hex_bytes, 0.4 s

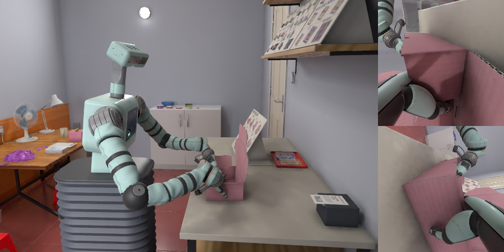R 149 541 1185, 52 84 13, 4 -17 98, 7, tips 17 36 104, 18 56 104, 4 57 104. L 161 548 1413, 69 73 -3, 5 0 100, 0, tips 11 -35 104, 17 -45 105, 2 -44 105. Base. Camera 573, 0 20 98, 100 2 0

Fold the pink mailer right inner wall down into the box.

8257EA85684170A7CEFFF7F77E980B80382980A80981D8048018017FB800800800FFF7F17FF7FF800800800800800800800800800
